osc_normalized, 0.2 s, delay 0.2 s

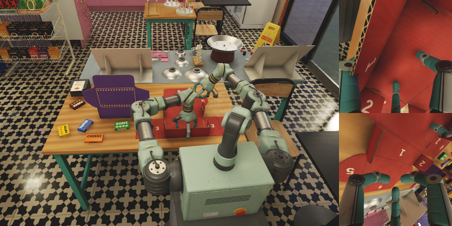R 700 -68 117, 12 55 -83, 3 83 56, 26, tips 0 -21 133, 18 10 133, -18 11 133. L 510 18 19, -7 -1 -100, 54 84 -4, 101, tips 0 59 147, 50 -29 146, -51 -28 146. Base. Camera -390 232 985, 73 -9 -67, -11 -99 1

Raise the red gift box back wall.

[0.035, -0.012, -0.204, 0.152, -0.037, -0.034, 0.63, 0.000, 0.000, 0.000, 0.000, 0.000, 0.000, 0.000, 0.000, 0.000, 0.002, -0.001, 0.001, -0.004, 0.001, 0.001, -0.47, 0.000, 0.000, 0.000, 0.000, 0.000, 0.000, -0.004, -0.007, -0.002, 0.000, 0.000, 0.000]
